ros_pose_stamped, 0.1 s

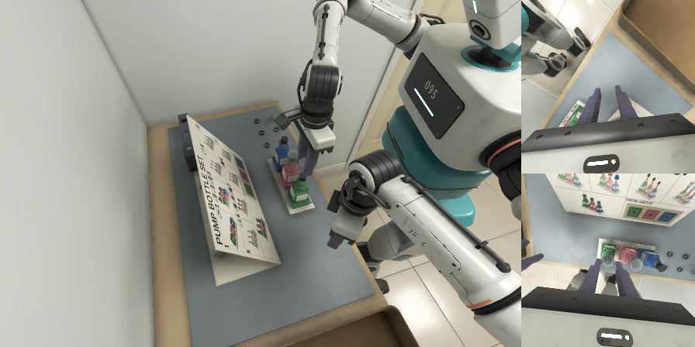R 412 47 210, 0 0 -100, 26 -97 0, 35. L 359 240 177, 0 0 -100, 49 87 0, 35. Base. Camera 541 467 754, -1 -59 -81, -100 3 -1
right_pose: {position: {x: 0.4124, y: 0.0470, z: 0.2100}, orientation: {x: -0.991, y: -0.132, z: -0.001, w: 0.000}}
right_gripper: {position: 0.0348}
left_pose: {position: {x: 0.3585, y: 0.2398, z: 0.1769}, orientation: {x: 0.252, y: 0.968, z: 0.001, w: 0.000}}
left_gripper: {position: 0.0346}
base: {forward: 0.0000, left: 0.0000, turn_left: 0.000}

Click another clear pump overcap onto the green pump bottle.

right_pose: {position: {x: 0.4122, y: 0.0470, z: 0.1944}, orientation: {x: -0.991, y: -0.132, z: -0.001, w: 0.000}}
right_gripper: {position: 0.0281}
left_pose: {position: {x: 0.3585, y: 0.2395, z: 0.1771}, orientation: {x: 0.252, y: 0.968, z: 0.001, w: 0.000}}
base: {forward: 0.0000, left: -0.0001, turn_left: 0.000}
